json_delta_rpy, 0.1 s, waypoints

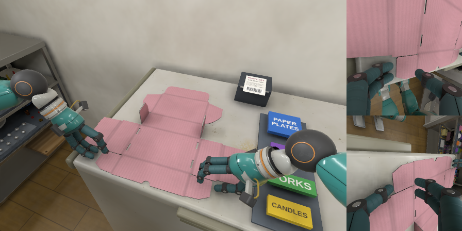R 462 -167 814, -1 62 -79, -1 79 62, 39, tips 0 -29 145, 12 27 146, -12 27 146. L 454 162 812, 0 -54 -84, 1 -84 54, 40, tips 0 29 145, 12 -28 147, -12 -28 147. Base. Camera 193 -158 1269, 70 24 -68, 32 -95 0

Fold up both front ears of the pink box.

{"right": {"position": {"x": 0.1, "y": 3.7, "z": -5.8}, "rotation": {"roll": -0.1, "pitch": 0.1, "yaw": -0.1}, "grip": 0.32, "thumb": {"thumb_x": 0.0, "thumb_y": -0.7, "thumb_z": -0.1}, "index": {"index_x": 0.0, "index_y": 0.8, "index_z": 0.3}, "middle": {"middle_x": 0.0, "middle_y": 0.8, "middle_z": 0.3}}, "left": {"position": {"x": 0.4, "y": -3.6, "z": -6.5}, "rotation": {"roll": -0.4, "pitch": -0.1, "yaw": 0.3}, "thumb": {"thumb_x": 0.0, "thumb_y": 0.3, "thumb_z": 0.1}, "index": {"index_x": 0.0, "index_y": -0.1, "index_z": -0.1}, "middle": {"middle_x": 0.0, "middle_y": 0.4, "middle_z": 0.0}}, "base": {"forward": -0.2, "left": -0.6, "turn_left": 0.0}}
